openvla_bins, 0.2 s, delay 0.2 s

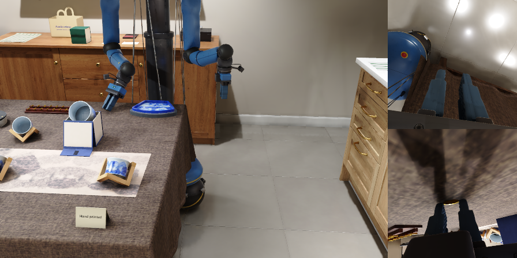R -439 -108 1922, -45 89 -13, 75 29 -60, 21. L 151 -170 1920, 0 91 42, 13 42 -90, 22. Base. Camera 1515, 0 -91 -42

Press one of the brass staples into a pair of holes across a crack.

128 116 123 128 128 128 0 128 128 128 128 128 128 60 128 128 128
